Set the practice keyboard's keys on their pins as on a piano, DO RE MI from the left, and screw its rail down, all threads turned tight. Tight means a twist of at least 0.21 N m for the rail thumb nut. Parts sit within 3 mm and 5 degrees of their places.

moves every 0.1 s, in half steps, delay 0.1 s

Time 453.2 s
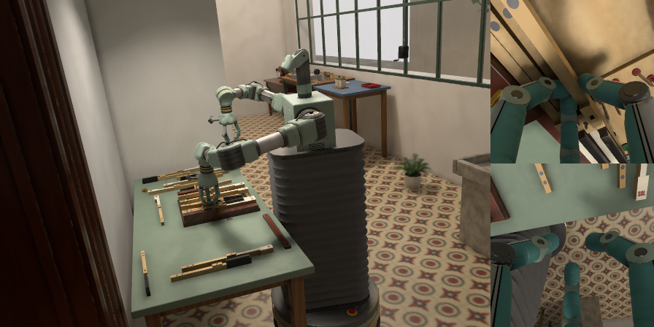C518 R467640773500600500546500589032t500476647i520512647m479512646e508588830 L442681667492600505476493597007t500515646i506492643m494492643e478610602

Lt500506500i512497503m487496503
Lt500506501i513497504m486496504
Lt500505501i513497504m485496505
Lt500502500i511497503m486497504
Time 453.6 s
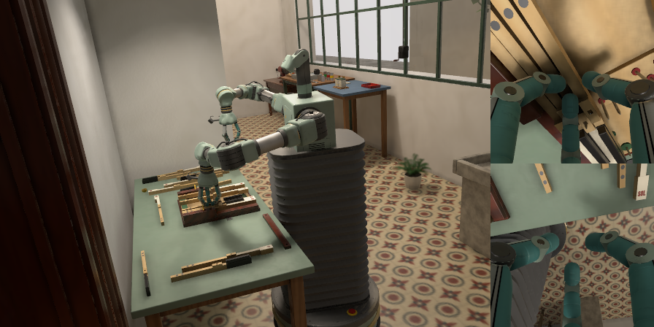C518 R467640773500600500546500589032t500476647i520512647m479512646e508588830 L442680667492600505476493597019t500521647i514491645m488491644e479610602

Li509497503m486496504
Lt500499500i507497503m486496505
hold
L505504497500500500500m487495504
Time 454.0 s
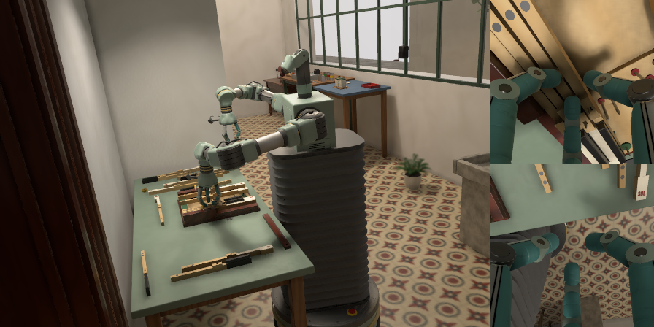C518 R467640773500600500546500589032t500476647i520512647m479512646e508588830 L442680667492600505476493597027t500522647i521489647m484491645e478609602

Lm487495504
Li503498501m487494504
Li502498501
Li501498501
Li499499500m488494504
hold
L505506497t500502500i500498500m486492504
L505488497
L505464497t500502500m485491505
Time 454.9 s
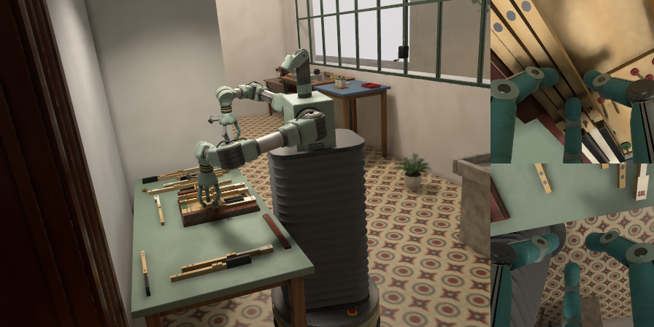C518 R467640773500600500546500589032t500476647i520512647m479512646e508588830 L442679667492600505476494597030t500522647i522487648m481490646e478609602

L508432478i499500499m487491504
L509408452i499501499
L514416415500500500500m502498499
L517442384498500499500m509504497
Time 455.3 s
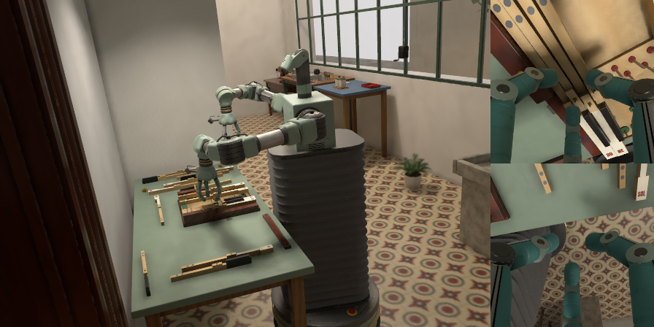C518 R467640773500600500546500589032t500476647i520512647m479512646e508588830 L442670663492600505476494597041t500524647i521487647m467482650e480604599

L520472362498500496500m511506497
L520490352498500496500
L523498349498500496500m505503499
L523500349498500496500
